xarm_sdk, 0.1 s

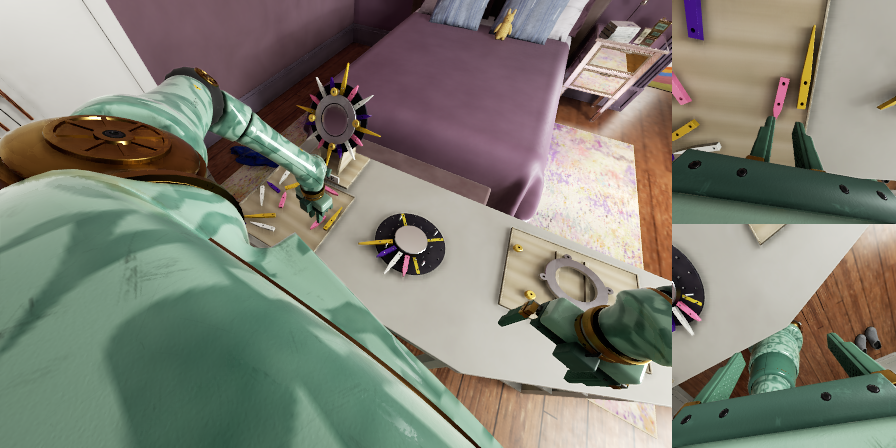R 381 -154 257, 0 0 -100, 0 -100 0, 110. L 337 436 79, -1 1 -100, 13 -99 -1, 24. Base. Head 48 57. Camera 80 52 738, 36 40 -84, 74 -67 0
right.set_servo_cartesian([381.4, -153.8, 256.9, 180.0, 0.1, 0.0])
right.set_gripper_position(850)
left.set_servo_cartesian([337.2, 436.4, 78.6, -179.7, 0.3, 7.3])
left.set_gripper_position(187)
base.move(0.0, 0.0, 0.0)
head.move(47.9, 57.1)

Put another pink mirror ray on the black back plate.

right.set_servo_cartesian([381.5, -153.9, 256.9, 180.0, 0.1, 0.0])
left.set_servo_cartesian([333.5, 446.9, 79.2, -179.7, 0.4, 6.3])
